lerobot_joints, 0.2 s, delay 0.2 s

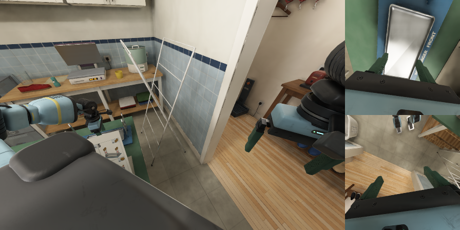R joints 102 29 -62 116 -76 114 -90, 346 -116 1193, 0 0 -100, 0 100 0, 110. L joints 83 88 -98 82 -87 65 -48, 330 640 894, 0 0 -100, -68 -74 0, 74. Torso joints 505. Base. Head 27 40. Camera 105 39 1440, 68 35 -64, 45 -89 0
{"right_j1.pos": 101.7, "right_j2.pos": 29.5, "right_j3.pos": -62.5, "right_j4.pos": 116.3, "right_j5.pos": -75.8, "right_j6.pos": 114.5, "right_j7.pos": -89.8, "right_grip.pos": 100, "left_j1.pos": 83.2, "left_j2.pos": 87.5, "left_j3.pos": -97.8, "left_j4.pos": 82.4, "left_j5.pos": -87.2, "left_j6.pos": 65.1, "left_j7.pos": -48.4, "left_grip.pos": 68, "t1.pos": 505.2, "forward.pos": 0.0, "left.pos": 0.0, "turn_left.pos": 0.0, "pan.pos": 27.0, "tilt.pos": 40.0}

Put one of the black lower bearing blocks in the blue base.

{"right_j1.pos": 101.7, "right_j2.pos": 29.5, "right_j3.pos": -62.4, "right_j4.pos": 116.3, "right_j5.pos": -75.8, "right_j6.pos": 114.5, "right_j7.pos": -89.8, "right_grip.pos": 100, "left_j1.pos": 83.7, "left_j2.pos": 87.8, "left_j3.pos": -97.2, "left_j4.pos": 82.5, "left_j5.pos": -87.1, "left_j6.pos": 66.7, "left_j7.pos": -48.6, "left_grip.pos": 68, "t1.pos": 505.1, "forward.pos": 0.0, "left.pos": -0.1, "turn_left.pos": 0.0, "pan.pos": 27.0, "tilt.pos": 39.9}
